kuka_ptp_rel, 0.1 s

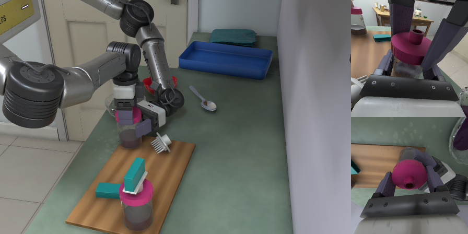R joints 70 32 -93 111 -111 83 -107, 434 -91 115, 0 0 -100, -14 99 0, 71. L joints 64 10 -114 60 7 66 -130, 436 -88 70, -50 -86 -1, -86 50 0, 66. Torso joints 391. Base. Camera 745 -1005 690, -16 84 -53, 98 18 -1

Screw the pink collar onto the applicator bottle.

R: PTP_REL {A1 -1.27, A2 0.17, A3 1.58, A4 0.02, A5 -0.52, A6 0.76, A7 11.17}
R: GRIP(61.9)
L: GRIP(61.8)
